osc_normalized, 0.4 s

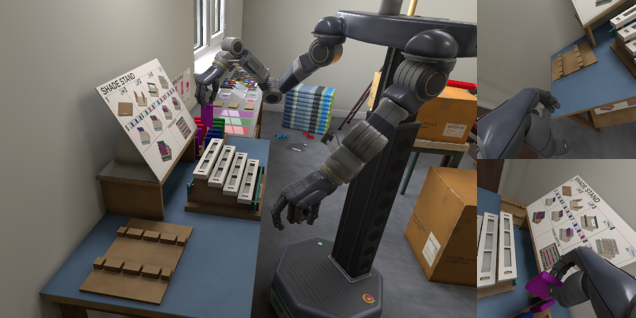R 521 -302 266, 9 4 -100, 94 33 9, 11, tips 16 34 124, 23 60 125, 7 60 125, -10 43 56, -22 41 51. L 503 328 182, 0 0 -100, -98 21 0, 58, tips 15 -10 124, 24 -84 126, 7 -83 126, -10 -40 66, -21 -39 60. Base. Camera 860 795 644, -35 -81 -47, -92 38 5

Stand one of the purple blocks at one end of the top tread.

[0.158, 0.508, 0.009, -0.003, 0.006, -0.440, 1.00, 0.000, 0.000, 0.000, 0.000, 0.000, 0.000, 0.000, 0.000, 0.000, 0.000, 0.000, 0.000, 0.000, 0.000, 0.000, 0.001, 0.002, -0.001, 0.000, 0.000, 0.000, -0.21, 0.000, 0.000, 0.000, 0.000, 0.000, 0.000, 0.000, 0.000, 0.000, 0.000, 0.000, 0.000, 0.000, 0.000, 0.000, 0.000, 0.000, 0.000]
